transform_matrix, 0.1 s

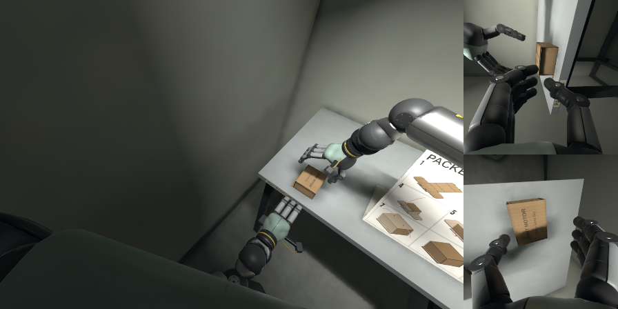R 587 -169 124, 14 29 -95, 40 86 32, 106, tips 0 -63 144, 23 60 147, 0 61 147, -23 61 146. L 446 -103 62, 90 -42 -15, -14 6 -99, 10, tips 0 15 145, 23 -13 146, 0 -13 146, -23 -13 146. Base. Camera 127 20 687, 60 18 -78, 28 -96 0
right matrix: -0.906 0.400 0.139 0.587 0.424 0.857 0.293 -0.169 -0.002 0.324 -0.946 0.124; gripper: 0.106; thumb: 0.000 -0.063 0.144; index: 0.023 0.060 0.147; middle: 0.000 0.061 0.147; ring: -0.023 0.061 0.146
left matrix: -0.425 -0.136 0.895 0.446 -0.905 0.060 -0.420 -0.103 0.003 -0.989 -0.149 0.062; gripper: 0.010; thumb: 0.000 0.015 0.145; index: 0.023 -0.013 0.146; middle: 0.000 -0.013 0.146; ring: -0.023 -0.013 0.146
base: 0.000 0.000 0.000

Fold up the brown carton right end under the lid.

done
